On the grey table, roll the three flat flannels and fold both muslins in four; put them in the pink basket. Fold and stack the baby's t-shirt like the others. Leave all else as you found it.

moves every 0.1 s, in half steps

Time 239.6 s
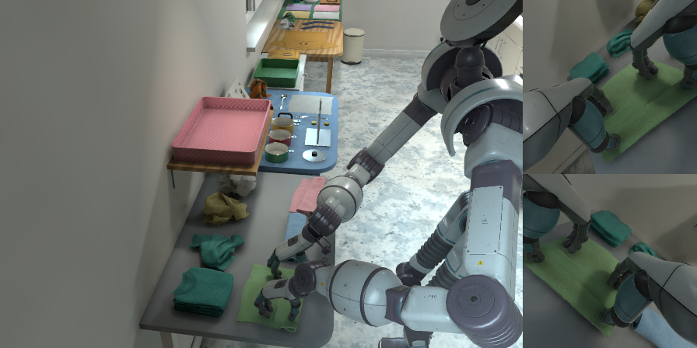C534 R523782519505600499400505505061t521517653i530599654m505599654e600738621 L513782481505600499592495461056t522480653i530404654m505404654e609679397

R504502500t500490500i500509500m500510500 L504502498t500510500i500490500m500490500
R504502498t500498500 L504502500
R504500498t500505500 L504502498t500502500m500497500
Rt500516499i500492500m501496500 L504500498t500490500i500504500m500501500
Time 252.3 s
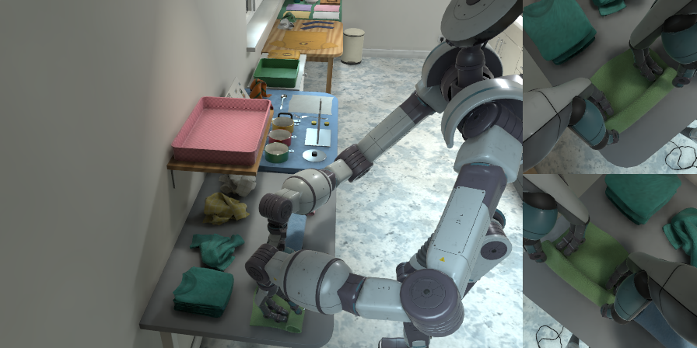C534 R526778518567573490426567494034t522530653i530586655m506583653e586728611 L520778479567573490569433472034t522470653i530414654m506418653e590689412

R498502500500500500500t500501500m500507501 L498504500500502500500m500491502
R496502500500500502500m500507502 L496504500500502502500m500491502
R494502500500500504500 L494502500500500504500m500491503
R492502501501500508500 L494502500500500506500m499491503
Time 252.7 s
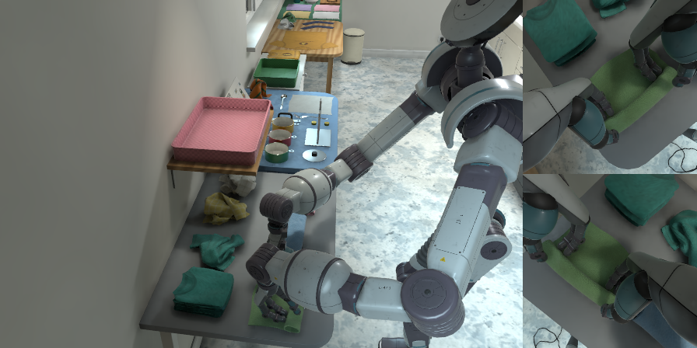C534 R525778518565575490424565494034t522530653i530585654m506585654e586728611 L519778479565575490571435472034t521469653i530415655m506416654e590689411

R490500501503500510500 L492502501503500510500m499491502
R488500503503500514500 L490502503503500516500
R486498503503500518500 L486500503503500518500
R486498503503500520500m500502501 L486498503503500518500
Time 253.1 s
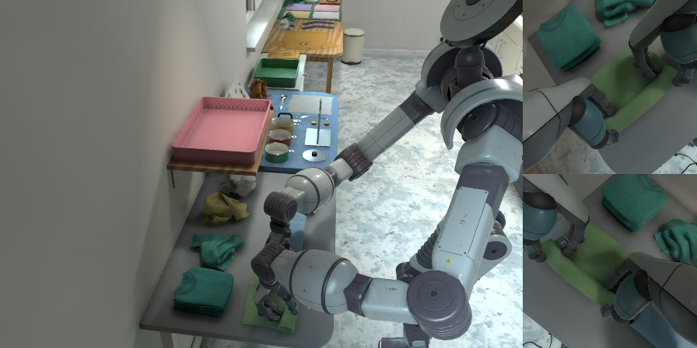C534 R523778518557582492418557495036t522530653i530585654m506589655e586728613 L516778479557582491577444470036t521469653i530415655m506410655e593688409

R486494501503500520500m500501501 L486496501503500520500m500497501
R486494501501500520500m500498500 L488494503503500520500m500499501
R490490501501500520500m500496499 L490490503503500520500m500501500
R494486502504500522500 L492486503506500522500m500505499
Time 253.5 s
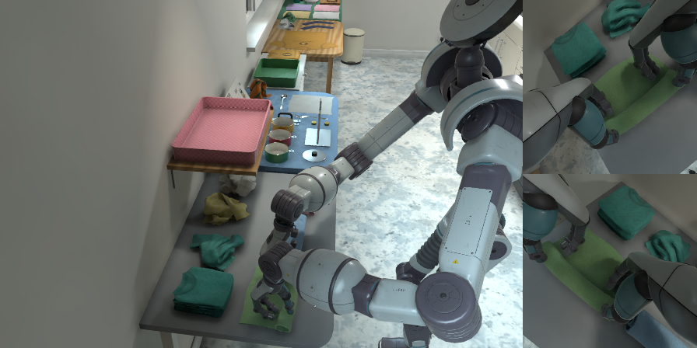C534 R519776518545589493410544496035t522531653i530585654m506587655e587729616 L513776480545589493584455470037t521469653i530415655m505409656e596686406

R496480500504500526500m500498499 L496480500506500526500m500506499
R500478500504500528500 L502478500504500528500
R506482498504500522500 L506484498504500522500
L504492500503500512500
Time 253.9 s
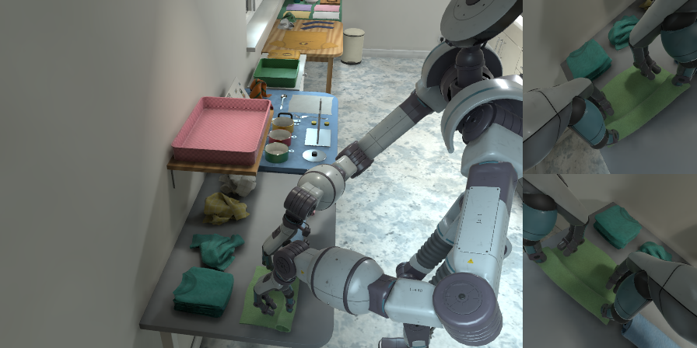C534 R519772518529596495404529497034t522531653i530585654m506586654e588729620 L513773480529595495590471468034t521469653i530415655m505415655e603681401

hold
R498504500500500500500 L498502500500500500500
Re494496504
hold
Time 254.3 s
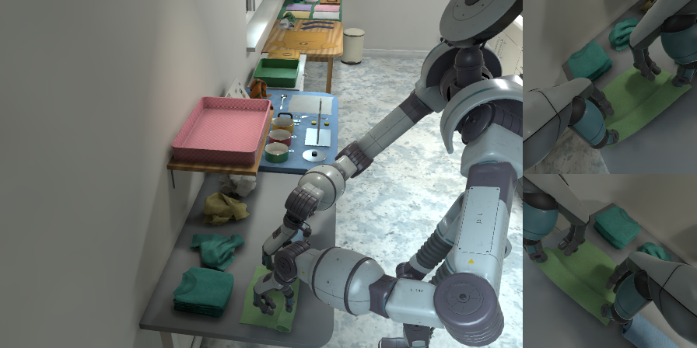C534 R519773518529596495404529497034t522531653i530585654m506586654e588729620 L513773480529596496590471468034t521469653i530415655m505415655e603681400

hold
hold
hold
R508502499503500508500t500497500i500503500m500503500 L508504497501500508500t500502500i500498500m500498500
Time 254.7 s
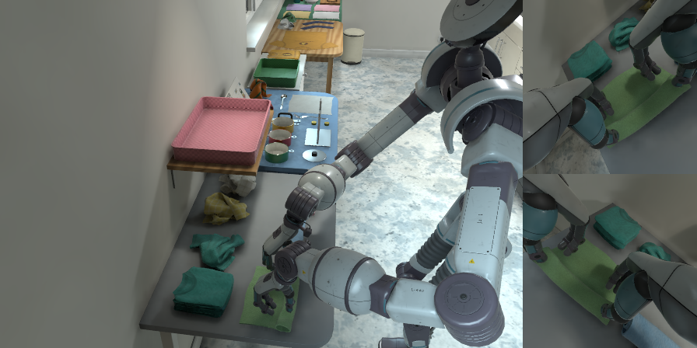C534 R519773518528596495404528498034t522530653i530585654m506586654e588729621 L513773480529596496591472468034t521469653i530415655m505415655e603681400

R518506499503502516500t500496500i500505500m500504500 L516506497503502518500t500504500i500495500m500496500
R526508496504502522500i500504500 L522506496504502522500t500504500i500496500
R526506494504502522500 L524504498504502522500
R524506494504500522500 L522506496504502522500
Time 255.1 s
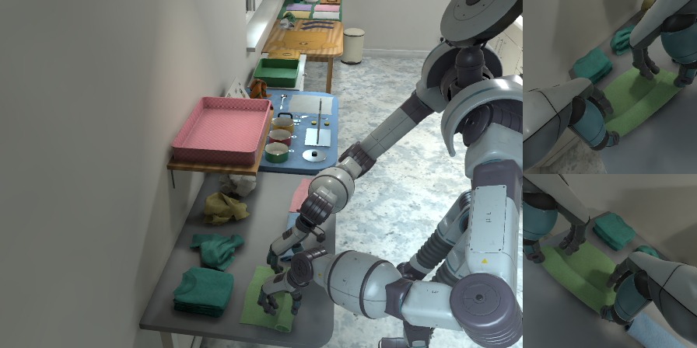C534 R523774518514599497401514499042t522527653i530590654m506589654e592732623 L516774479514599497593486467042t521473653i530410655m505411655e609677396

R520510497503500520500 L520510497503502520500
R516512497503502518500 L514510497503502520500
R514514497503502518500 L512512499503500518500
R514514497503500518500 L512514497503500518500
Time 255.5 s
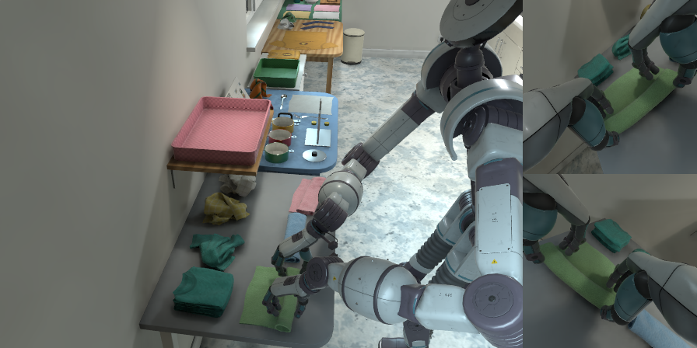C534 R526776517501600499400501500042t522527653i530590654m506590654e596734624 L519776479501600500594499466043t521474653i530410655m505411655e615675394

R512514499505500516500 L512516497503500516500
R506518500503500512500e504502506 L508518497503500512500
R502522500 L504522500
R500524500 L500522500500500502500
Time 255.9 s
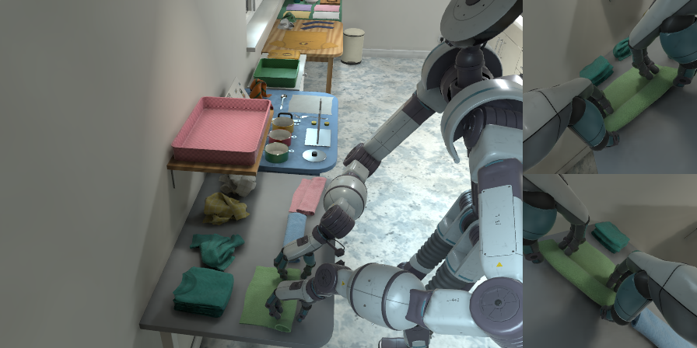C534 R527780517494600501400494500042t522527653i530590654m506590654e597735626 L520780478494600501594506466043t521474653i530410655m505411655e619676393

R500522500500500502500 L500520500500500502500e498510504
L500514500
hold
R500500500 Lm500499500
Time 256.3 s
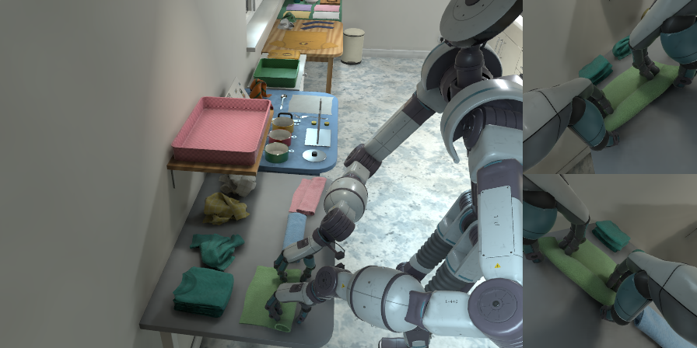C534 R526782517493600501400493500042t522527653i530590654m506590654e598736625 L520782478493600501594507466042t521474653i530411655m505411655e619677394

hold
hold
Lm501499500
Rt500503500i500497500m500497500 Lt500496500i500504500m500503500
Rt500505500i500496500m500495500 Lt500495500i500505500m500505500
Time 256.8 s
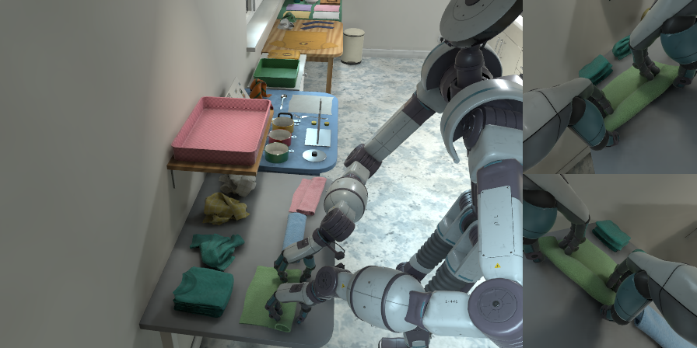C534 R526782517493600501400493500039t522528653i530588654m506588654e598736626 L520782478493600501594507466039t521472653i530412655m506412654e619677394

Ri500496500 Lt500495500i500505500
Rt500504500i500495500m500495500 Lt500496500i500505500m500505500
Rt500503500i500495500m500495500 Lt500496500i500505500m500505500
Rt500503500i500495500m500495500 Lt500496500i500506500m500505500
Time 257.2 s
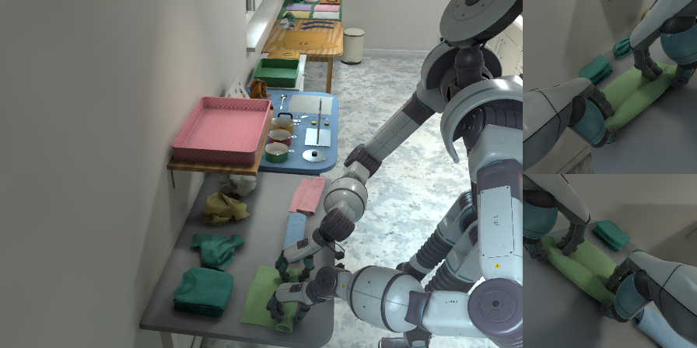C534 R526782517493600501400493500029t522533653i530583655m506582654e598736626 L519782479493600501594507466028t522466653i530418655m506418654e619677394

Rt500503500i500495500m500495500 Lt500496500i500506500m500505500
Rt500503500i500495500m500495500 Lt500496500i500506500m500505500
R500500500t499503500i500495500m500495500 Lt500496500i500507500m500505500
Rt499504500i500495500m500495500 Lt500495500i500507499m500505500
